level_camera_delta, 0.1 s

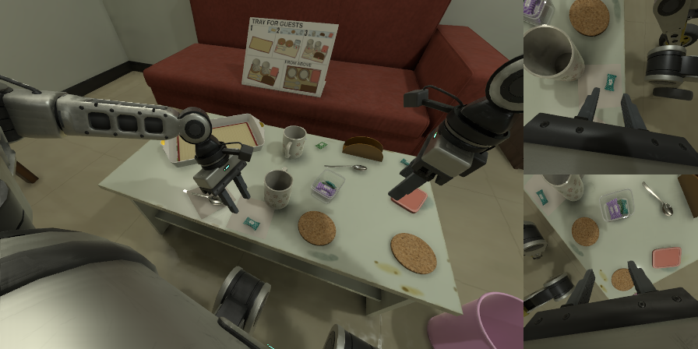R 274 300 250, -13 99 11, 66 0 75, 60. L -55 415 284, 36 91 -23, -54 0 -84, 39. Base. Head 28 48. Camera 500, 0 74 67, 100 0 0

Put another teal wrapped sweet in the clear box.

L503508497499498500500 B500500500 E499500
